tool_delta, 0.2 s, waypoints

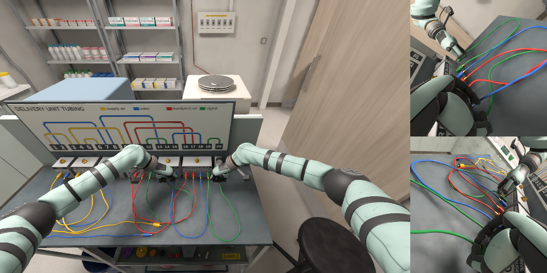R 61 595 395, 0 100 0, -100 0 5, 0, tips 15 31 90, 16 45 92, 6 38 53. L -162 584 388, 0 100 0, -99 0 -16, 6, tips 14 -26 90, 15 -54 92, 5 -37 62. Base. Head 0 38. Camera 641, 0 64 77, 100 0 0

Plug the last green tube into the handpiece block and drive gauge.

R501498503500501501501t500504498i500496498m500500500 L500500500499500500499t500500500i500499500m500500500 B500500500 E500499
